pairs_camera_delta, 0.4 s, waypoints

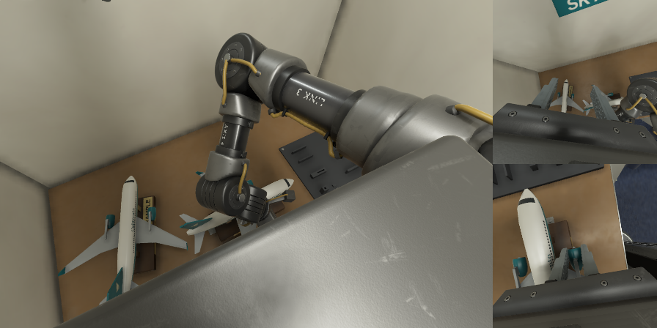R 68 149 689, 32 31 90, 47 77 -43, 23. L -205 -214 267, -26 5 96, 96 8 26, 62. Base. Head -26 61. Camera 766, 0 -49 -87

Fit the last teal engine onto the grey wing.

R: position x=+0 y=+0 z=+3 rotation rx=+0.0 ry=+0.1 rz=+0.0 grip=-6 | L: position x=+0 y=+0 z=+0 rotation rx=+0.0 ry=+0.5 rz=+0.0 | base forward=+0 left=+0 turn_left=+0.0
